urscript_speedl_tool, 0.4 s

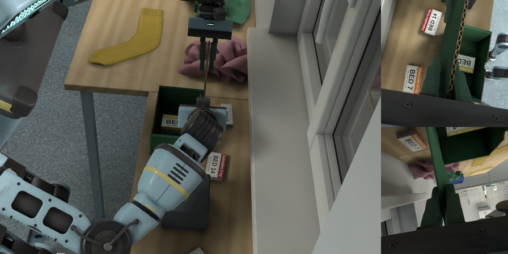R 86 907 948, 5 50 87, -100 1 5, 7. L 95 856 1050, -3 82 -57, -100 0 6, 13. Base. Camera 1070, 4 72 69, 100 -6 0

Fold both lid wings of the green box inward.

speedl(in_tool([0.001, 0.000, 0.000, 0.00, 0.00, 0.00]), a=5) # right
rq_move(255) # right
speedl(in_tool([-0.126, -0.017, -0.108, 0.00, 0.00, 0.00]), a=5) # left
rq_move(226) # left
set_base([0.000, 0.000, 0.000])
